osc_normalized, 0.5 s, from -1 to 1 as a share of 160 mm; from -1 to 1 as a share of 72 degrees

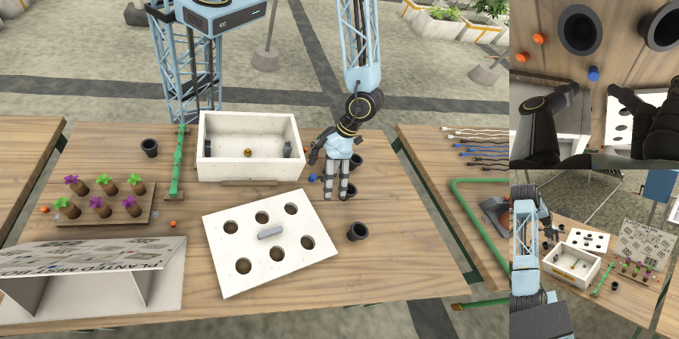R 781 -201 73, -6 -16 -98, 81 -58 4, 47, tips 0 -37 176, 30 124 157, 0 34 178, -30 124 157. Camera 859 -771 716, -30 51 -81, 77 63 12

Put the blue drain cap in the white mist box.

[0.014, 0.014, -0.222, 0.000, 0.000, 0.000, 0.55, 0.000, 0.045, 0.000, 0.000, 0.000, 0.000, 0.000, -0.045, -0.001, 0.000, 0.000, 0.000]
